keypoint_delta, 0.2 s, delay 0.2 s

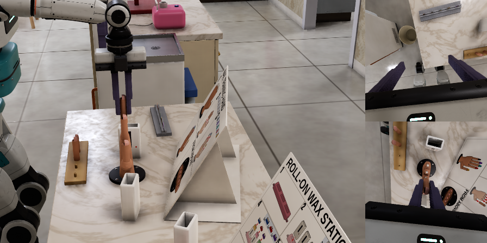R -166 590 1365, 0 100 0, 99 0 13, 17. L -273 526 1820, 0 100 0, 9 0 -100, 128. Base. Camera 802, -1 42 91, 100 1 0

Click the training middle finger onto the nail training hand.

R498517499519499502485499497 L500500500 B500500500
